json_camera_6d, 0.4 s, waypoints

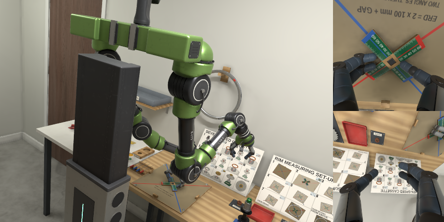R 386 232 1399, -3 77 63, -94 -24 25, 45, tips 0 -32 145, 12 30 147, -12 30 147. L 43 440 1607, -16 94 31, -81 -31 51, 48, tips 0 32 133, 12 -32 135, -12 -33 135. Base. Camera 914, 16 -94 -31
{"right": {"position": [0.386, 0.232, 1.399], "rotation": [-0.345, 0.587, -0.732, -0.938, -0.240, 0.250], "gripper": 0.045, "thumb": [0.000, -0.032, 0.145], "index": [0.012, 0.030, 0.147], "middle": [-0.012, 0.030, 0.147]}, "left": {"position": [0.043, 0.440, 1.607], "rotation": [-0.569, 0.172, -0.804, -0.807, -0.306, 0.505], "gripper": 0.048, "thumb": [0.000, 0.032, 0.133], "index": [0.012, -0.032, 0.135], "middle": [-0.012, -0.033, 0.135]}, "base": [0.000, 0.000, 0.000]}

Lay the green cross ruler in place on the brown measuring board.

{"right": {"position": [0.386, 0.232, 1.399], "rotation": [-0.344, 0.587, -0.733, -0.938, -0.239, 0.250], "gripper": 0.045, "thumb": [0.000, -0.031, 0.145], "index": [0.012, 0.031, 0.146], "middle": [-0.012, 0.031, 0.146]}, "left": {"position": [0.043, 0.442, 1.608], "rotation": [-0.569, 0.172, -0.804, -0.807, -0.306, 0.505], "gripper": 0.046, "thumb": [0.000, 0.032, 0.134], "index": [0.012, -0.033, 0.136], "middle": [-0.012, -0.034, 0.136]}, "base": [0.000, 0.000, 0.000]}
